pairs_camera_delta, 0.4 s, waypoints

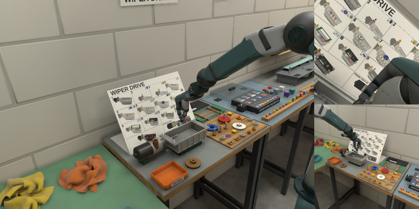R 109 54 1022, -1 91 40, -54 -35 77, 0, tips 16 38 124, 16 55 126, 7 45 63. Base. Camera 1472, -4 -91 -41

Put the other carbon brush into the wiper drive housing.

position x=+0 y=+0 z=+0 rotation rx=-0.1 ry=-0.1 rz=+0.1 grip=+1 thumb thumb_x=+2 thumb_y=+13 thumb_z=-4 index index_x=+2 index_y=-14 index_z=-5 middle middle_x=+0 middle_y=+0 middle_z=+0 | base forward=-100 left=-1 turn_left=+1.3
